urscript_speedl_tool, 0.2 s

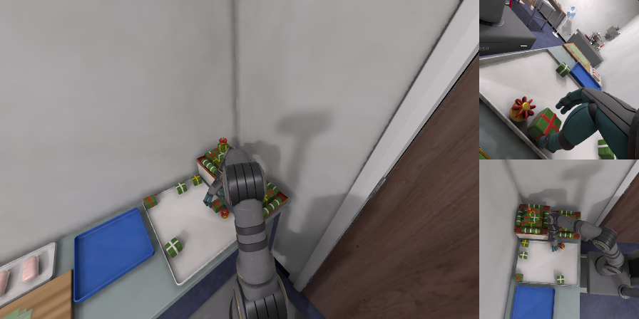R -101 565 455, 0 100 0, -76 0 -65, 53, tips 13 7 105, 18 72 105, 3 72 105. Base. Camera 620, 0 59 80, 100 0 0

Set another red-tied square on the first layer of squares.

speedl(in_tool([-0.002, -0.001, 0.050, 0.00, 0.00, 0.00]), a=5)
rq_move(86)
set_thumb([0.000, 0.000, 0.000])
set_index([0.000, 0.000, 0.000])
set_middle([0.000, 0.000, 0.000])
set_base([0.000, 0.000, 0.00])
